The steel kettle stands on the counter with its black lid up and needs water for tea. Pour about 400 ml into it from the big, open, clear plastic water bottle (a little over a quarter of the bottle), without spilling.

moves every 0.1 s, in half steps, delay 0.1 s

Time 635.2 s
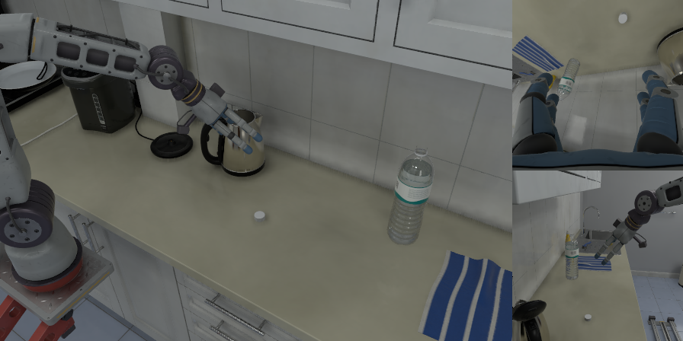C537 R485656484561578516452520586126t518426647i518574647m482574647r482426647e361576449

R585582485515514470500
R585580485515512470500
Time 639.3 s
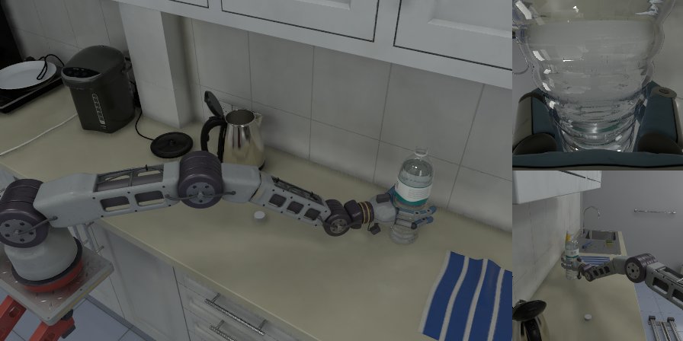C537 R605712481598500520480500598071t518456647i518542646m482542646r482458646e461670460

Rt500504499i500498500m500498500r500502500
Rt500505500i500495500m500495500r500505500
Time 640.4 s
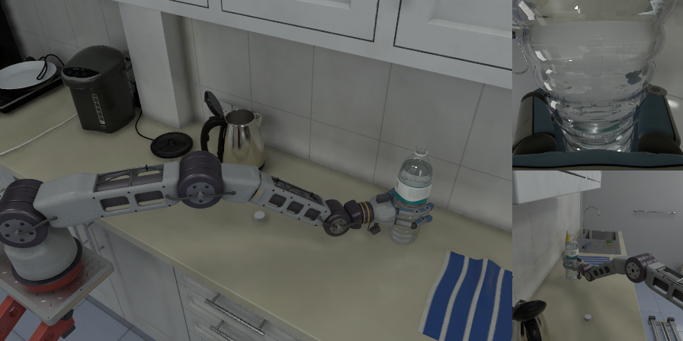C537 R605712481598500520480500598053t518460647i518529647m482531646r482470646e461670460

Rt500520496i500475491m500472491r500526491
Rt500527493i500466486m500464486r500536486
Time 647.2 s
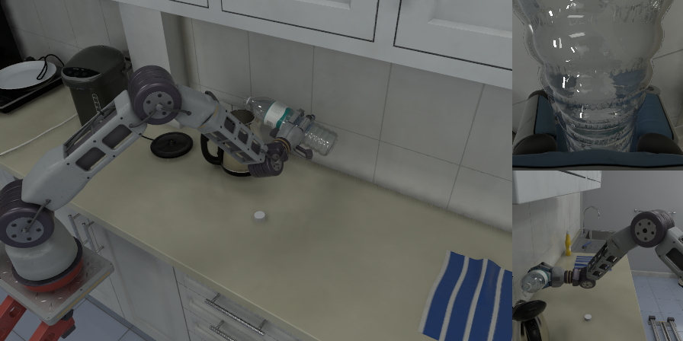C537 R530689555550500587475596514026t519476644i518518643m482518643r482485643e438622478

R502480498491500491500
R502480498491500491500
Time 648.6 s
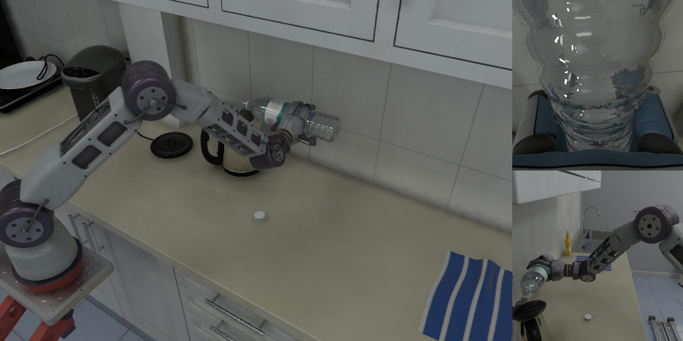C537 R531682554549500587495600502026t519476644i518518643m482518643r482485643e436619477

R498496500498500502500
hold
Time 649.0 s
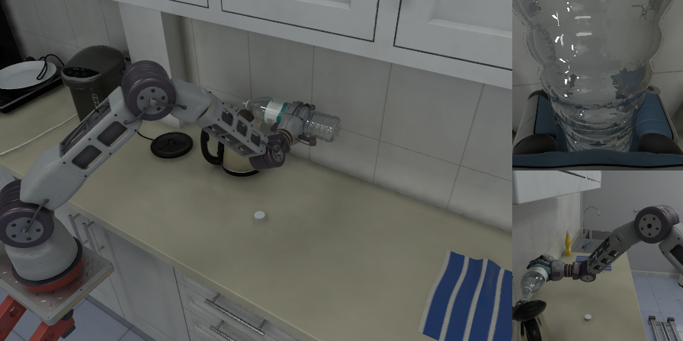C537 R531682554549500587495600503026t519476644i518518643m482518643r482485643e436619477

hold
hold
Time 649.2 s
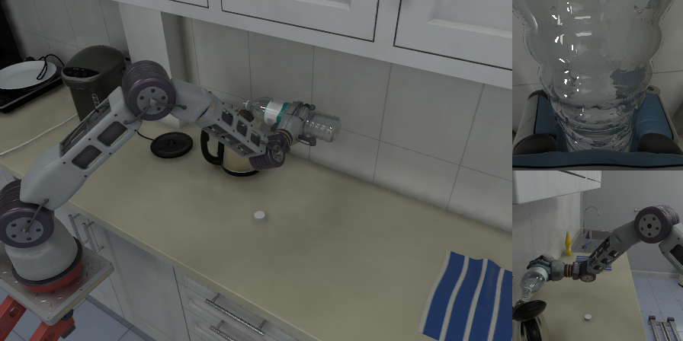C537 R531682554549500587495600503026t519476644i518518643m482518643r482485643e436619477

hold
hold
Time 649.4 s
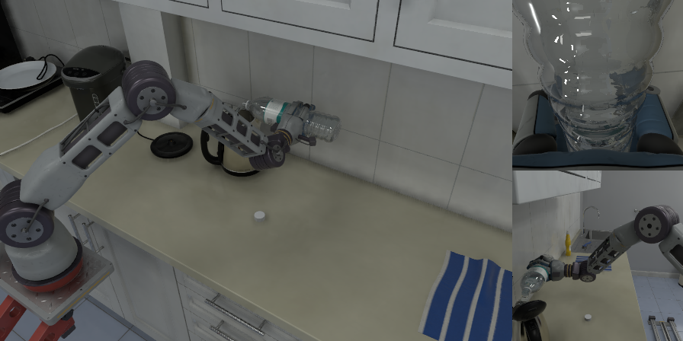C537 R531682554549500587495600503026t519476644i518518643m482518643r482485643e436618477

hold
hold
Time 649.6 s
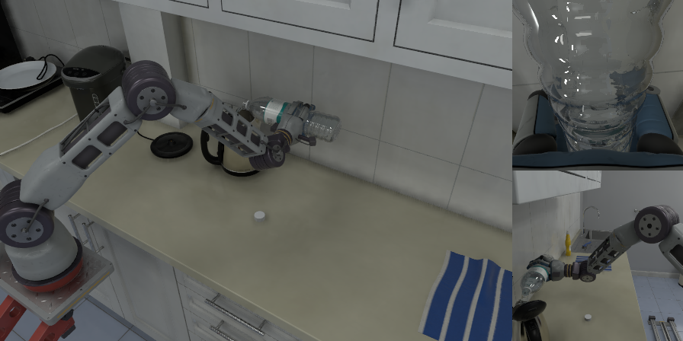C537 R531682554549500587495600503026t519476644i518518643m482518643r482485643e436618477

hold
hold
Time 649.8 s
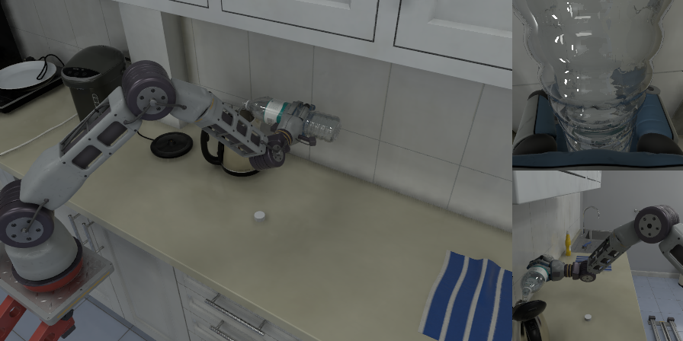C537 R531682554549500587495600503026t519476644i518518643m482518643r482485643e436618477

hold
hold
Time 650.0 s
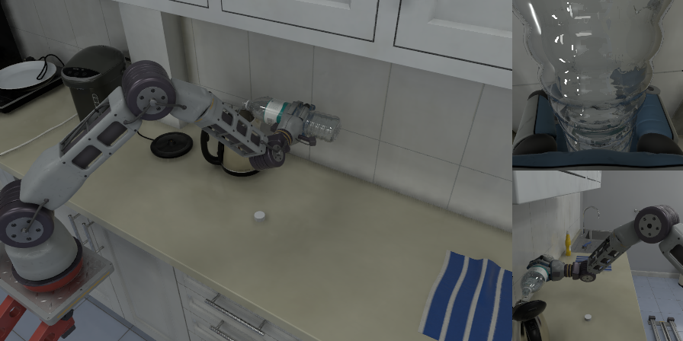C537 R531682554549500587495600503026t519476644i518518643m482518643r482485643e436618477

hold
hold
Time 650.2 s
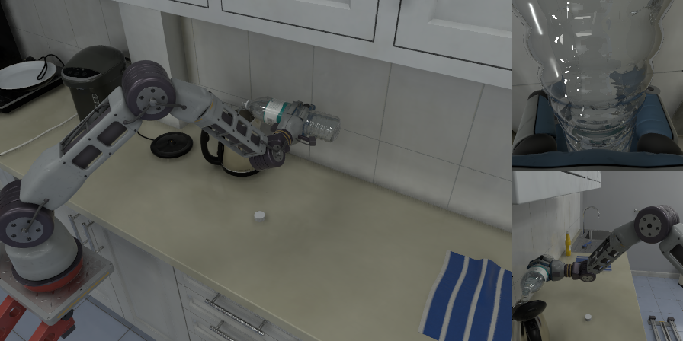C537 R531682554549500587495600502026t519476644i518518643m482518643r482485643e436618477

hold
hold
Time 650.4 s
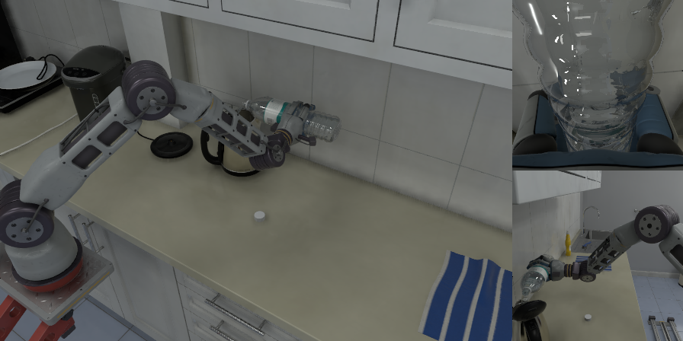C537 R531682554549500587495600502026t519476644i518518643m482518643r482485643e436618477

hold
hold
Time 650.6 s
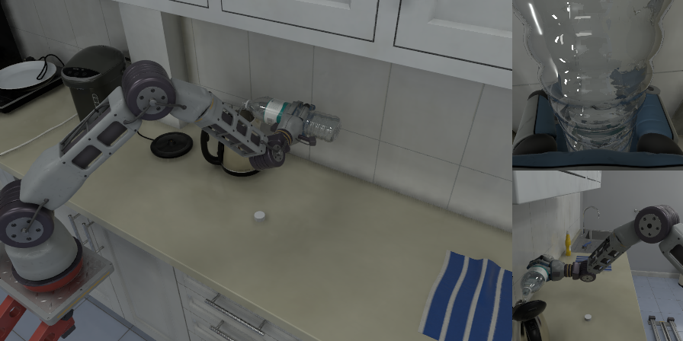C537 R531682554549500587495600502026t519476644i518518643m482518643r482485643e436618477

hold
hold
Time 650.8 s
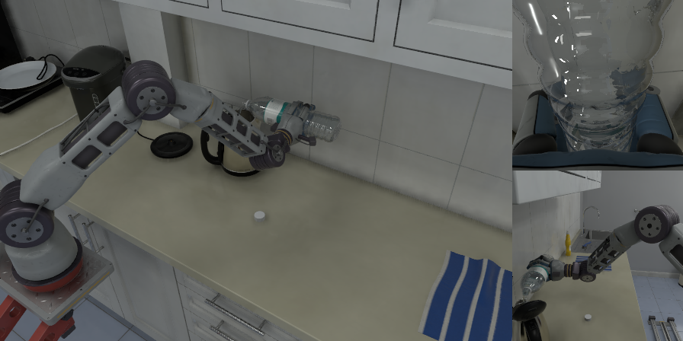C537 R531682554549500587495600502026t519476644i518518643m482518643r482485643e436618477

hold
hold
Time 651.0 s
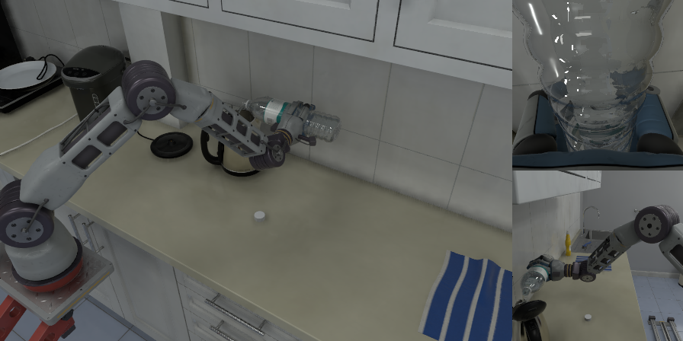C537 R531682554549500587495600502026t519476644i518518643m482518643r482485643e436618477

hold
R500498500498500504500
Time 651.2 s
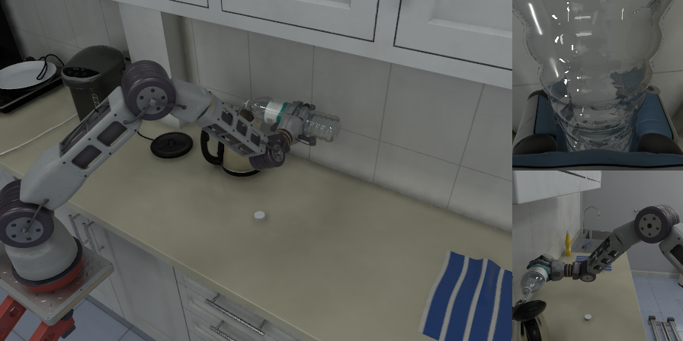C537 R531682554549500587495600502026t519476644i518518643m482518643r482485643e436618477

R500502500501500508500
R500510500505500514500
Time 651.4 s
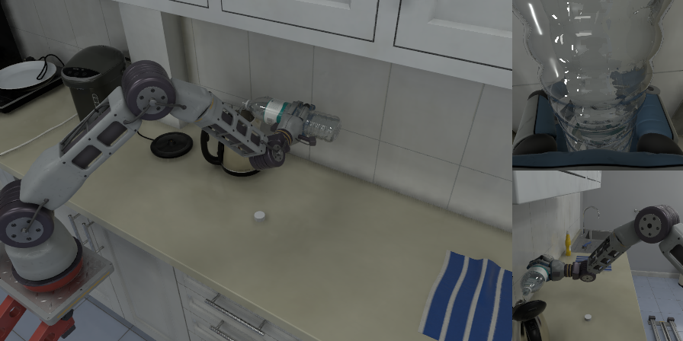C537 R531682554549501587494600503026t519476644i518518643m482518643r482485643e436618477

R498518500508502519500
R496520500508502521500
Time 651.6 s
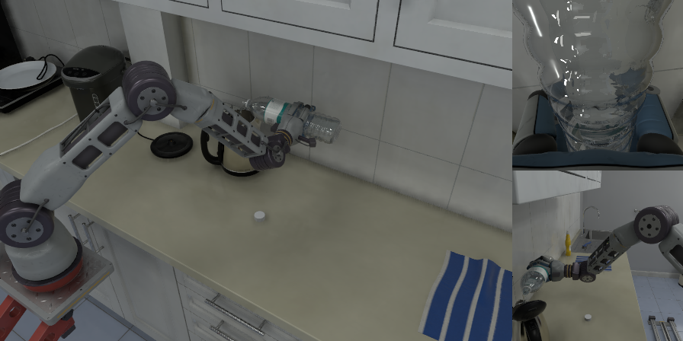C537 R531683554549500587491599505026t519476644i518518643m482518643r482485643e436619477

R494518501508500521500
R496516500508500519500
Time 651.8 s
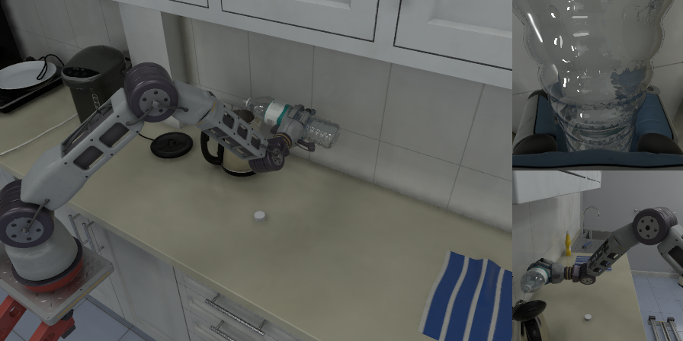C537 R531686554550501587484598508026t519476644i518518643m482518643r482485643e437620478

R496514502505500514500
R496506502503500508500
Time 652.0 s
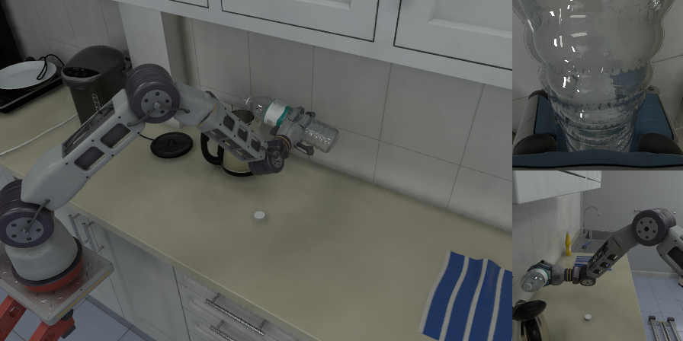C537 R531687554550501587479597511026t519476644i518518643m482518643r482485643e437621478

hold
hold
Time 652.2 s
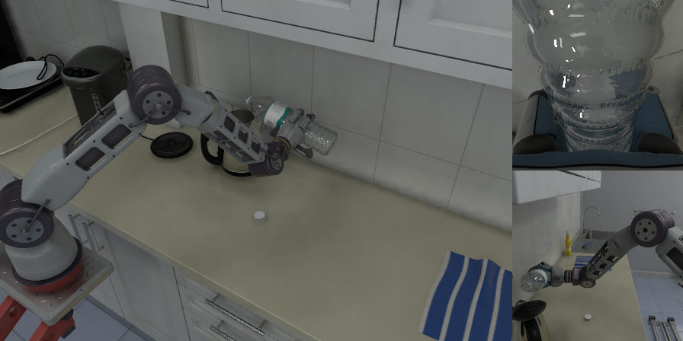C537 R530689555550500587475596514026t519476644i518518643m482518643r482485643e438622478

R500494500496500498500
hold
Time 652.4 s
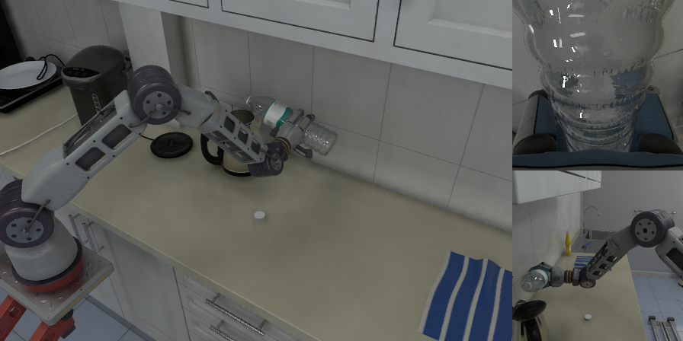C537 R530689555550500587474596515026t519476644i518518643m482518643r482485643e438622478

R502496498
R507498493500500504500
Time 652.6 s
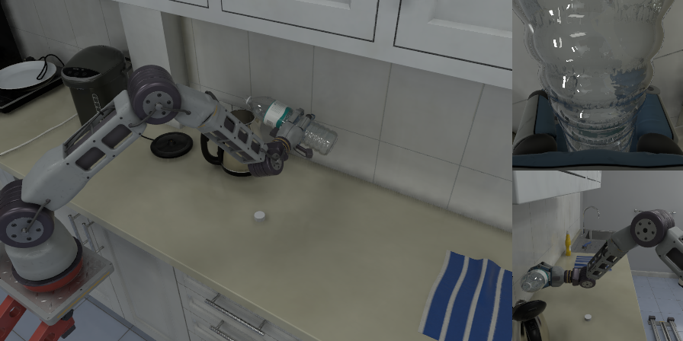C537 R530689555550500587475596514026t519476644i518518643m482518643r482485643e438622478

R516498484503500510500
R527498473506502517500
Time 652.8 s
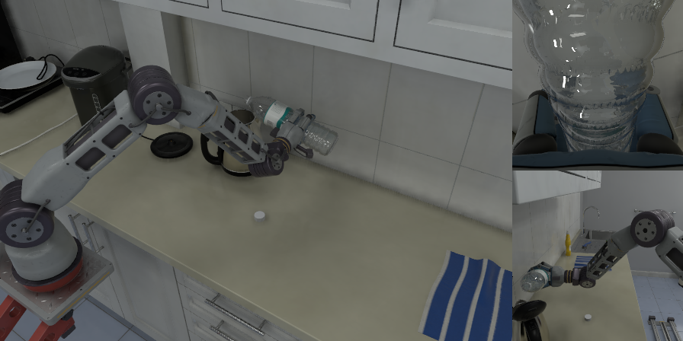C537 R531689554550500587474596515026t519476644i518518643m482518643r482485643e438622478

R538498462510504523500
R549500451513506527500
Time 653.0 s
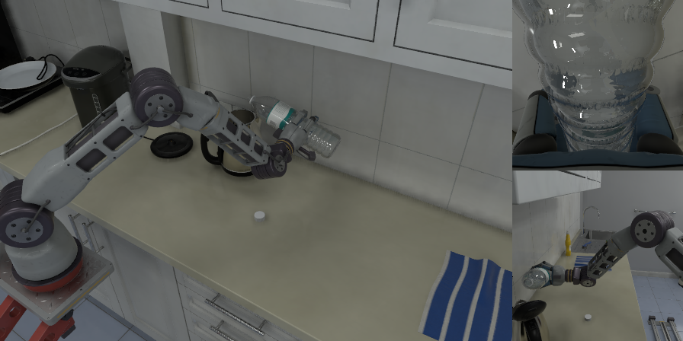C537 R532689553550500587471594516026t519476644i518518643m482518643r482485643e439623477

R555502446515510531500
R557500444517514530500
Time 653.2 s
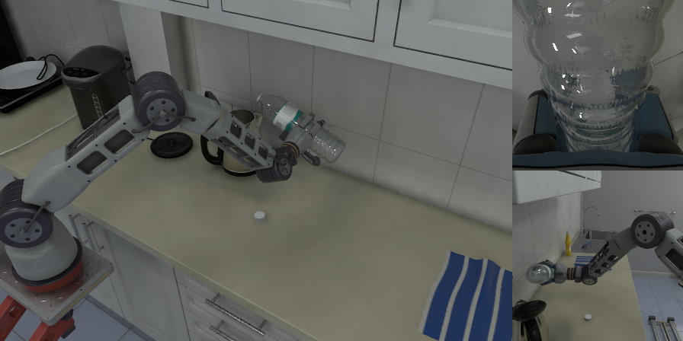C537 R538690547551500586461589523026t519476644i518518643m482518643r482485643e441625474

R555500444517516528500
R555502444517516528500
